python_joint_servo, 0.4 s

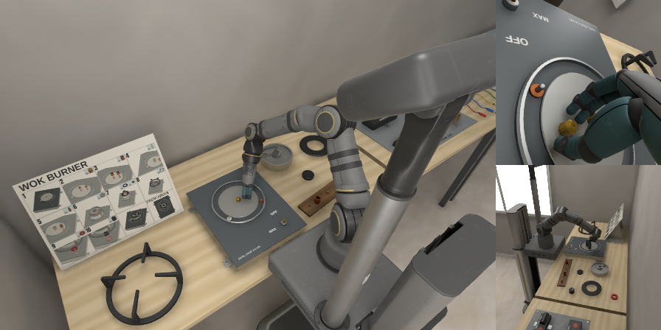R joints 26 42 35 96 9 69 -128, 421 87 65, 1 1 -100, -62 79 0, 25, tips 13 20 104, 20 58 106, 5 58 105. Torso joints 578. Base. Camera -193 494 938, 59 -39 -71, -55 -83 -1
arm.servo_j([0.453, 0.740, 0.611, 1.672, 0.154, 1.197, -2.227])
arm.gripper.move(0.025)
arm.move_thumb(0.013, 0.020, 0.104)
arm.move_index(0.020, 0.058, 0.106)
arm.move_middle(0.005, 0.058, 0.105)
torso.move(0.578)
base.move(0.000, 0.000, 0.000)

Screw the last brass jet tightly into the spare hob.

arm.servo_j([0.225, 0.893, 0.660, 1.434, -0.301, 1.599, -2.724])
arm.gripper.move(0.026)
arm.move_middle(0.005, 0.057, 0.105)
